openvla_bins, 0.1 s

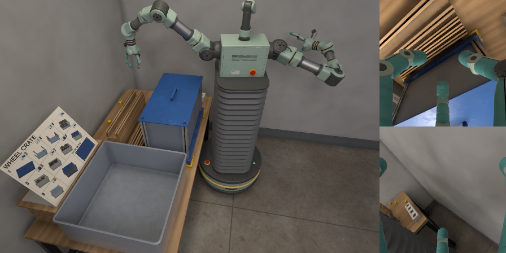R 749 -613 1762, -67 -38 63, 47 45 76, 142, tips 0 -82 146, 71 41 146, -71 41 146. L -371 -424 1673, 3 74 68, 32 -65 69, 48, tips 0 32 147, 28 -16 147, -28 -16 147. Base. Camera 1892, -3 -73 -68

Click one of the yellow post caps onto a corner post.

128 128 128 128 128 128 255 128 128 128 128 128 128 128 128 128 128 128 128 128 128 128 87 128 128 128 128 128 128 128 128 128 140 134 120
